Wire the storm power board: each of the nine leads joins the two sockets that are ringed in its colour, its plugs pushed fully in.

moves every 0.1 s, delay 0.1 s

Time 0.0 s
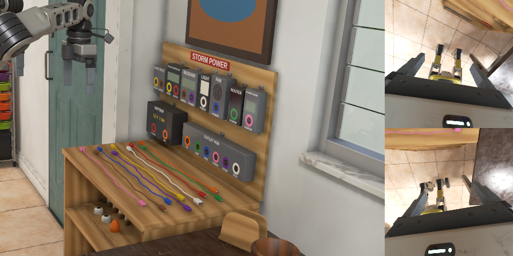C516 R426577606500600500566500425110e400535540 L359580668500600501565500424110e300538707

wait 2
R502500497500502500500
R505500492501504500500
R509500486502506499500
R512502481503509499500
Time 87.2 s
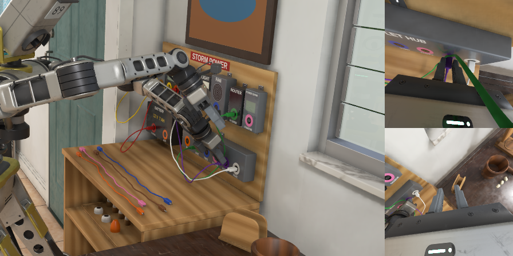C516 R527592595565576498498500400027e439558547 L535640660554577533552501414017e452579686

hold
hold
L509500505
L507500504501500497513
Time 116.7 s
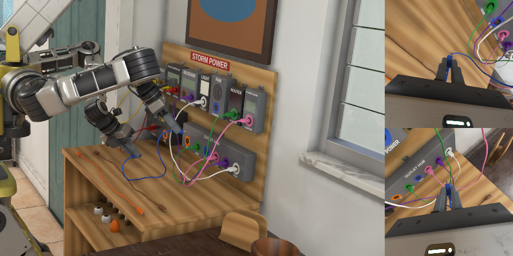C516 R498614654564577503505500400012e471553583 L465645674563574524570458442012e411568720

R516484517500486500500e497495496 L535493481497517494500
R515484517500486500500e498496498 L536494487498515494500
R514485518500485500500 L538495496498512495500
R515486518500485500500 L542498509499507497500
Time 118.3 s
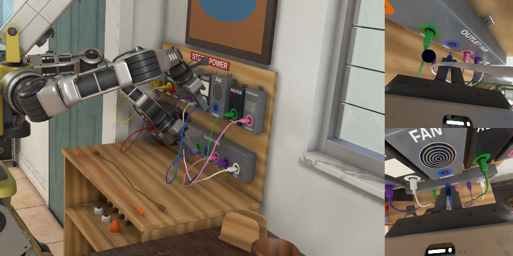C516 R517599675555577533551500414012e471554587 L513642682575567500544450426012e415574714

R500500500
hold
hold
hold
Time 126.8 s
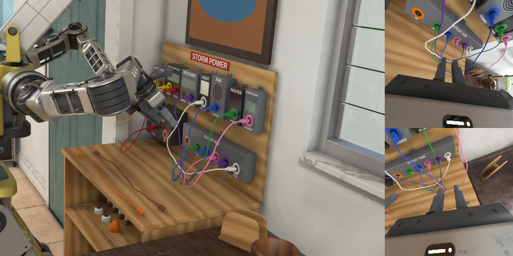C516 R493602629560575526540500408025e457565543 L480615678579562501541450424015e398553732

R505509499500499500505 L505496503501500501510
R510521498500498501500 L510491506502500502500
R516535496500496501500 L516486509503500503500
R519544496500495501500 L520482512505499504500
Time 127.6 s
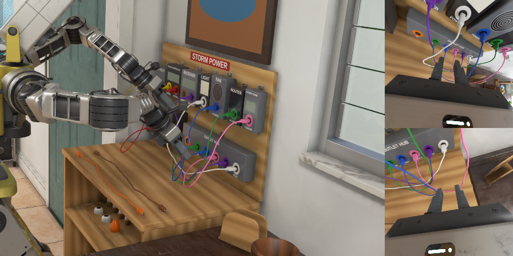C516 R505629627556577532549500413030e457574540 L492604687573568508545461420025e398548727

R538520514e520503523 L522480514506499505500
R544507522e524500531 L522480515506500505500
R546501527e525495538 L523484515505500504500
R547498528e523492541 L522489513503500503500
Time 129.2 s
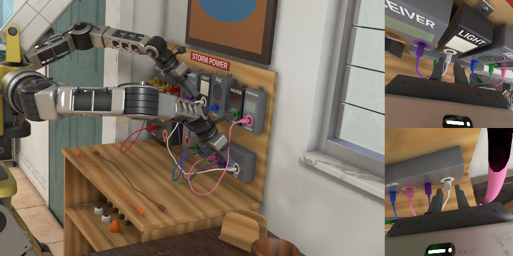C516 R539636645555577533552500414030e473573568 L509594698565574515550473417025e406551717

hold
hold
R501501500 L501500500
R502504501 L504503500501500500500
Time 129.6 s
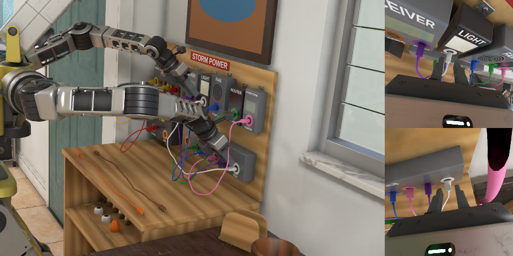C516 R539636645555577533552500414030e473573568 L509594698565574516550473417025e406551717

R504507503 L506506500
R507509504 L508509501
R508511505 L510510502
R507510505 L510510502
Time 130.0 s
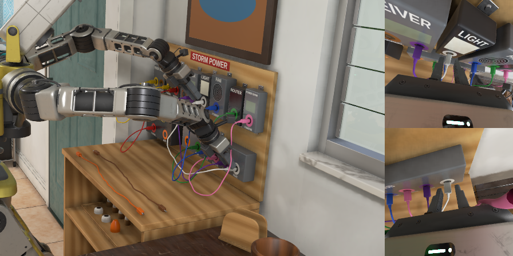C516 R541639647555577533551500414030e474574570 L512597698565574516550474417025e408553716

R506508504 L508508501501500500500
R503505502
L501501500
hold
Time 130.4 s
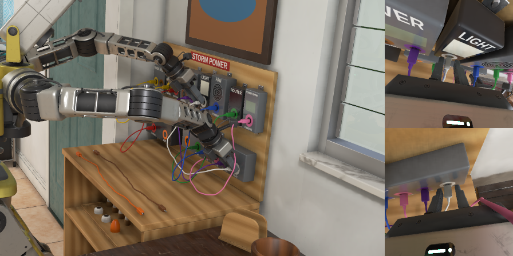C516 R543642648555577533552500414030e475576573 L514599699565574517550475417025e410556714

R500500500500501500470 L500500500500500500475
hold
hold
hold
hold
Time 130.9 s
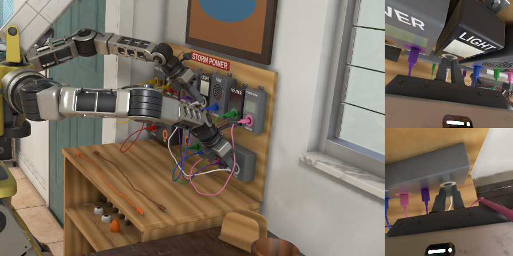C516 R543642648555577533551500414017e475576573 L514599699565574517550475417012e410556714

hold
R503500501 L503500501
R506500503 L506500503
R509500504 L509500505
R511500505 L511500506
R511500505
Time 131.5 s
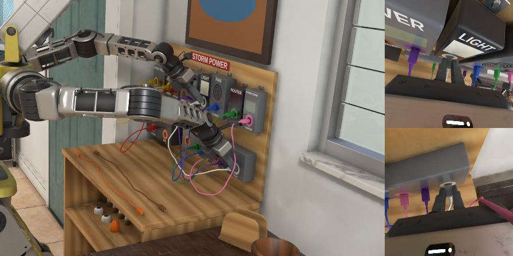C516 R543642648554578532551500414017e475576574 L514599699564575517550476417012e411558712

R510500505501500498500
L510500505
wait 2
R508500504 L509500504
R506500503501500498513 L507500503500500497513
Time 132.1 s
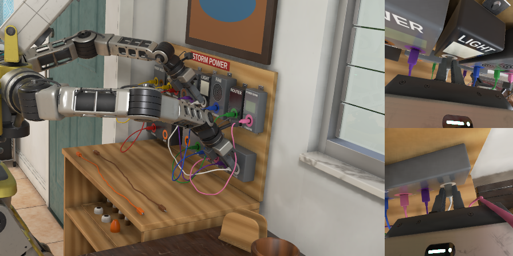C516 R543642648554578532551500414017e475577575 L514599699563576516550476417012e412558712

R504500502 L504500502
R502500500 L501501500
R495497497 L495498498
R492492496 L491492497
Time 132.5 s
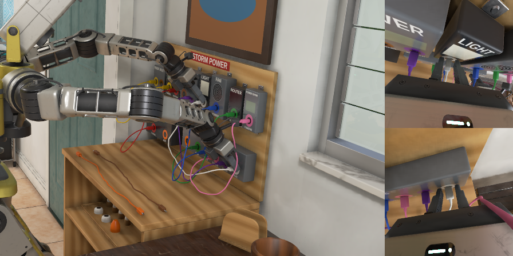C516 R544642649555577532551500414030e475576574 L515599699565574516550475417025e411557713

R485486492 L484487496
R477485488 L476485491
R466487481 L466488484
R457491476 L458492478e478471509
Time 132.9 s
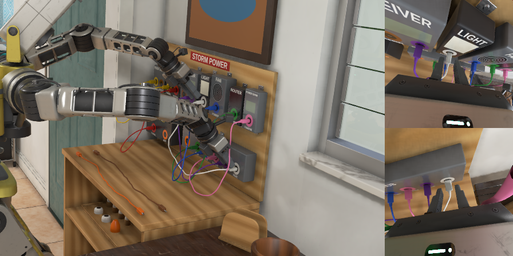C516 R538637645555577533551500414030e473574567 L509594697566574516549474417025e407551717

R453494473 L455496477500499501500
R452496473500501500495e476502460 L456500480500497501500
R458499477500504501500 L460510492501491502500
R465502482500508501500 L465519504501486503500
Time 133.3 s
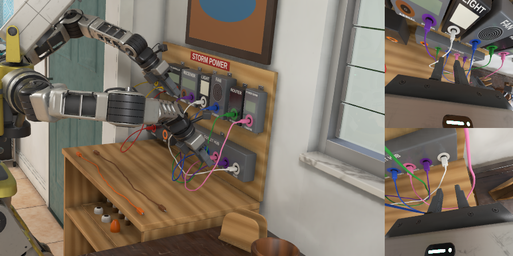C516 R519633634556576532551500414030e464574550 L491592687565574518551475418025e397540720

R473506487500514501500 L468525510501483504500
R479509491500518500500 L468527512500482504500
R482510493500519500500 L468527513501481504500
R483510493500520500500 L468527514501481504500
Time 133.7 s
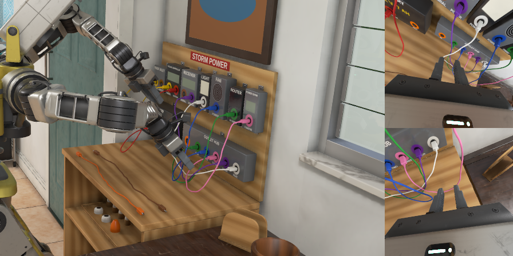C516 R507635627560577522534500406025e462576546 L476602690556576532569478431025e395537719

R483510493499520500500 L468527513501481503500
R482510493499520500500 L468527513501481503500
R482510493500519501500e512498520 L468527512501481504500
R481510492500519501500 L467526512501481504500
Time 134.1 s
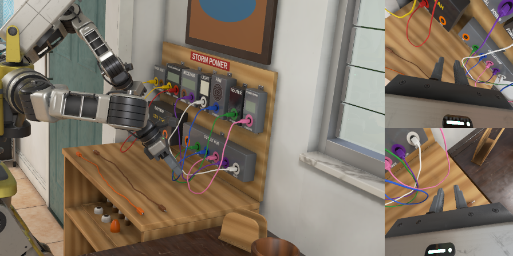C516 R499639624564576503506500400025e467576553 L462613695542578547587482453025e397537717

R481509492500520500500 L467526512501482504500
R481509493500520500500 L467526512501482503500
R481510493500520500500 L467527511500481503500e508507497
R481510493500520500500 L467526510500481504500
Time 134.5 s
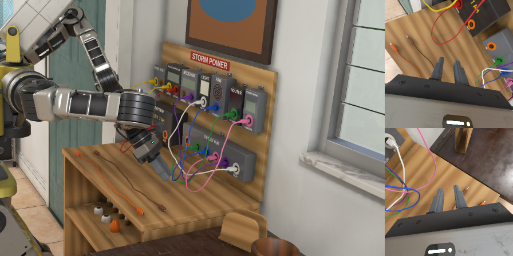C516 R491643621562577485477500403025e471577562 L448624700523579557597487478025e399540716

R480510493500520500500 L467526510501482504500
R480510494500520500500 L467526511501482504500
R480509493500519500500 L467526511501481503500
R480509493500519500500e504506518 L467526510501481503500
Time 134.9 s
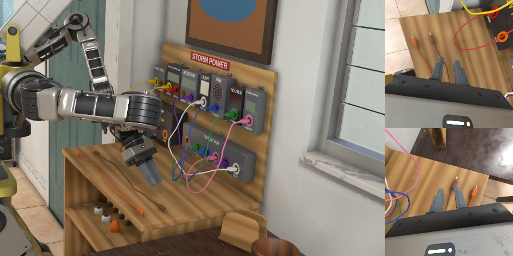C516 R483648618555577468450500414025e475581571 L434636704503579561600492505025e403544716

R479510494500520500500e505498521 L467526509501482503500
R480510494500520500500e504494522 L467526510501482504500
R480509494500519500500e503499516 L467525510501482504500e504525518
R481510492500518500500e502501511 L468525510500483503500e499533528
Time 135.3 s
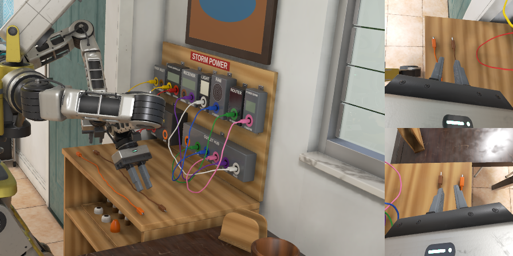C516 R474652615544577453427500432025e476581579 L420647708482578560595497532025e406551718

R488510489500514500500e501498504 L474521513500487502500e494531530
R496510487500509500500e499499495 L480517515500492502500e491525527
R501507489500505501500e499500491 L488510511e492517519
R502505492 L495505506500499500500e495512511
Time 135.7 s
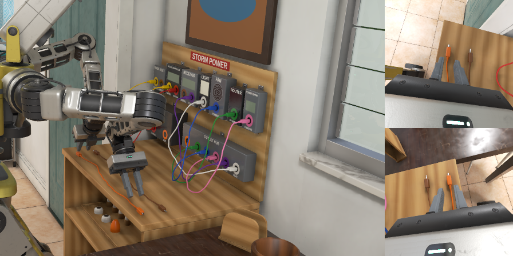C516 R469656610534576445415500448025e477581581 L408656714468577555587500550025e404564730

R502502497500500500500 L499501503
hold
hold
hold
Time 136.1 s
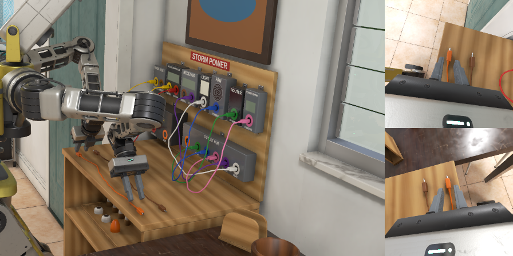C516 R470657608532577444414500449025e477581580 L407657715467577555586500551025e402567733

R502506498 L500506502501499500500e500507503
R503512495 L499511504501498500500e499515506
R505515493500501500500 L497514507500497501500e495519511
R506514492 L496513509e493520512
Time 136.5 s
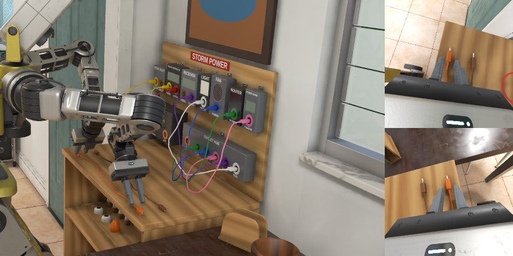C516 R471661607532576444414500450025e476582579 L406660716466576555585500553025e402570734

R506510491 L495509510500499500500e490516514
R505506490 L495505509e491509511
L496503505e494505507
R501502496
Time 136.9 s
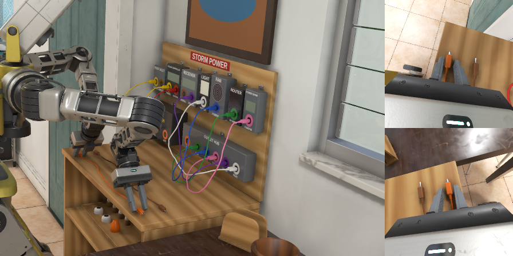C516 R473664604532577444413500450025e476584576 L404664720465576554584500554025e398576740

hold
R501502497500500500475 L499501501500500500475
hold
hold
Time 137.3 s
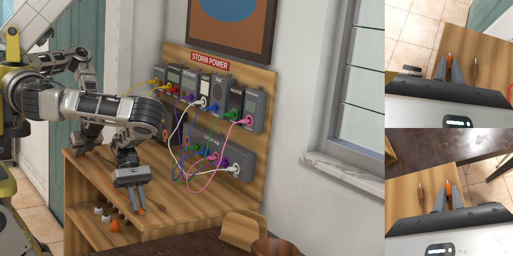C516 R473664603532577445413500450012e476584576 L404664720466576554584500554012e398576740

R501502499
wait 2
R500498502 L501497497
R498494505 L503493495
R497488512500498500500 L506488495500502500500
R496485519499495500500 L507487499500505499500
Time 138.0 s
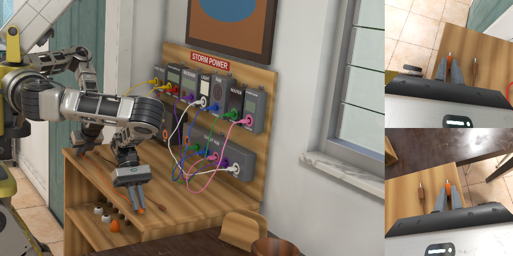C516 R473663604532577444413500450012e476584576 L405663719465576554584500554012e398576740

R498487526498489501500 L507490508499510496500
R500491532497485501500 L506493518498515494500
R502492535497483501500 L505495522498518494500e475494521
R502493536497482501500 L505496523498518494500e468504526
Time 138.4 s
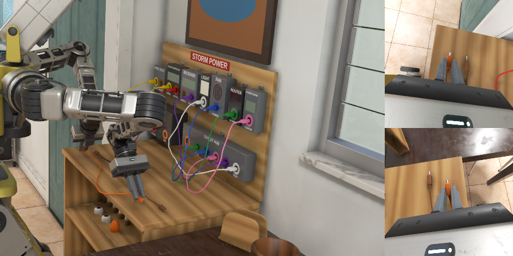C516 R472658614539576448421498438012e477582586 L407658723477578558591496542012e395571742

R502493536497481501500 L505496523498518494500e461508529
R502492537497481501500 L506495522498518493500e457510527
R502492537497482501500 L510494518498518493500e457512523
R501493536497482501500 L515494514499518493500e461511519
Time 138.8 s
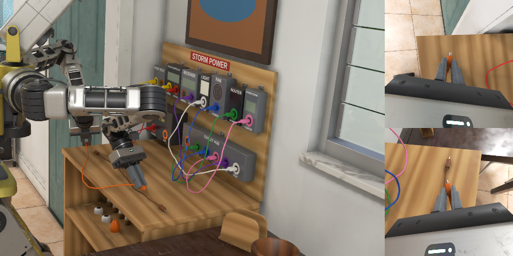C516 R472655630551574456441493419012e477579599 L410656732500581558598488516012e378573753

R501494536497481501500 L520493509499518493500e468510513
R501493536498481501500 L523492505498518493500e475502508
R502493537497482501500 L525492503498518494500
R502493537497482501500 L525491502498518493500
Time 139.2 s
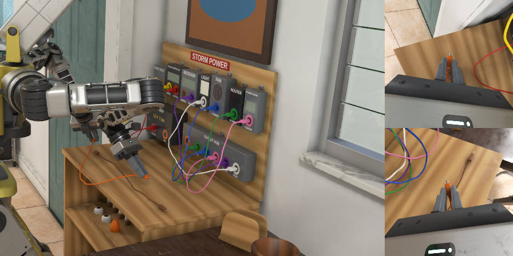C516 R472652645561573469465489407012e475577610 L417653737524581553597478491012e364577759

R501493537497482501500 L525492499498518493500
R500492537497481500500 L524493495498518493500e483505504
R500493537497481501500 L523494490498518493500e486509503
R500493537497482501500 L522495486498518493500e491505502
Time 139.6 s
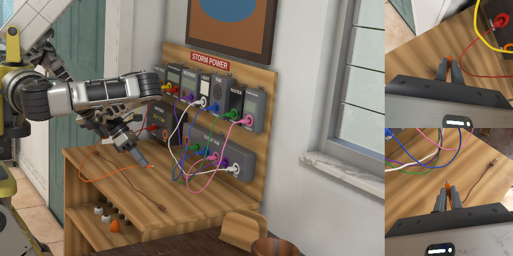C516 R472648661567572482492484402012e471574619 L428649737544579542589469466012e357576760

R500493536497482501500 L522496483498518493500
R500493536497481501500 L522495483498518494500
R500493537498481501500 L521495483498518494500e495508501
R500493538498482501500 L521495483498518493500
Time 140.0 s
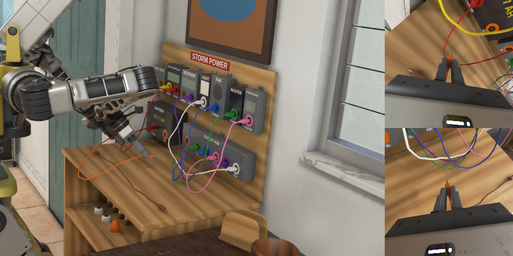C516 R472645677569573497519479404012e468571625 L437647730561575526573460445012e355578760

R500493537497482501500 L520496484498518493500
R503494536497483501500 L522495485498517493500e499504501
R514495533498487501500 L528496494498514495500e506506499
R527497531499492500500 L534497505499509497500
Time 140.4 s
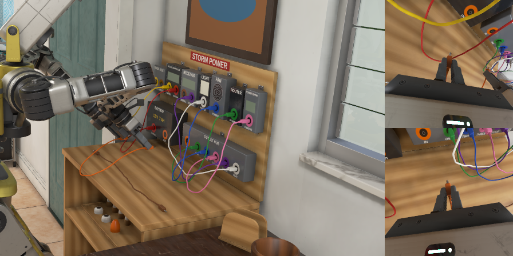C516 R471643693566574512543475413012e465569629 L447645724573568507552452429012e354580761

R538499529500496500500 L541498517499504498500
R543500526 L545499523500501499500
R541500522 L542500524
R533501517 L535500520
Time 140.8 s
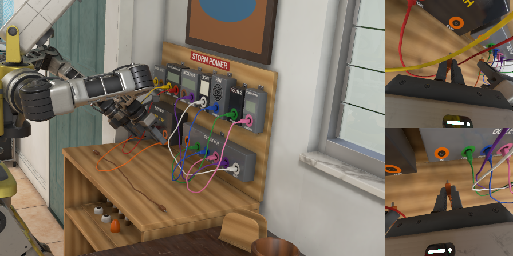C516 R486642706565574516550474417012e464572632 L463645730575566500544450426012e363580759

R520501510 L521499513e517493494
R509500505 L510499506e510494496
hold
R500501500 L501500501
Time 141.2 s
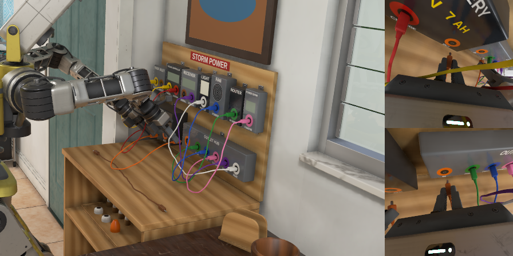C516 R495642711565574516550475417012e463575635 L474644736575566500545450426012e371577757

hold
L500500500
R500500500
hold
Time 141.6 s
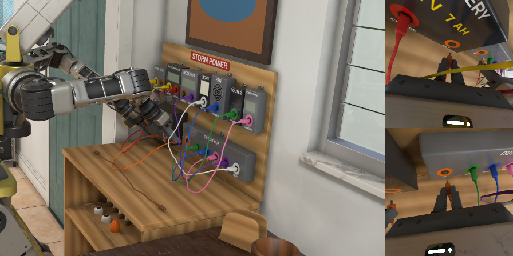C516 R495642711565574516550475417012e463575635 L474644736575566500545450426012e371576757

hold
hold
hold
hold
R504501503499500500500 L504500502
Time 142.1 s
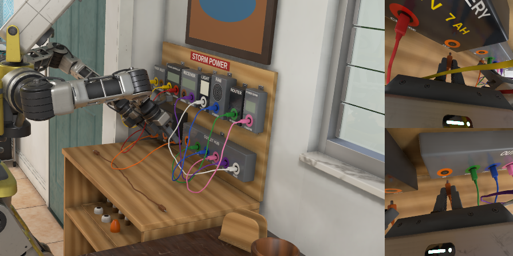C516 R495642711565574516550475417012e463575635 L474644736575566500545450426012e371577757

R508501506 L508500505500501500500
R510501507 L511499506
R510500506 L511499506500500499500
R510500505500499499500 L510499505
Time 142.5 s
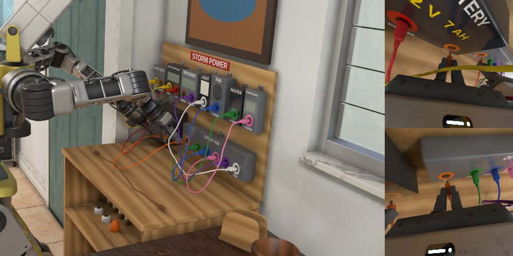C516 R498642713565575515550474417012e461577637 L477644738575566500544450425012e373575756

R509500505 L509500506
R509500505501500499500 L510500506
R511500506 L511500506501499499500
R513500507 L512500507
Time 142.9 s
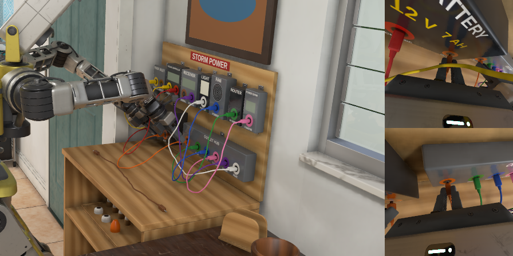C516 R501642715565574515550474417012e460579638 L480644740575566499544450426012e377575754

R512500506501499498500 L511499507
R512500506 L511499507
hold
hold
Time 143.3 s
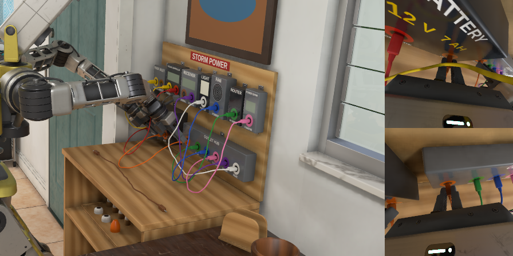C516 R502642716565574515550473417012e459580639 L481644740575566500544450425012e378574753

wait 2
R510500505 L509499505
R507500504502500498513 L507500504501499498513
R505500502 L504500502
R500501499 L501499501
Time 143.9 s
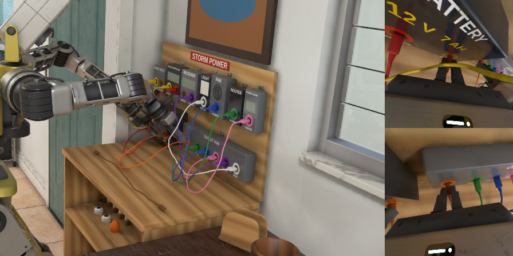C516 R502642716566574516550473417023e459580639 L481644740575566500544450425013e378575754

R492496497 L493497497
R489490497 L488492498
R484488495 L482489497
R477486491 L474487494
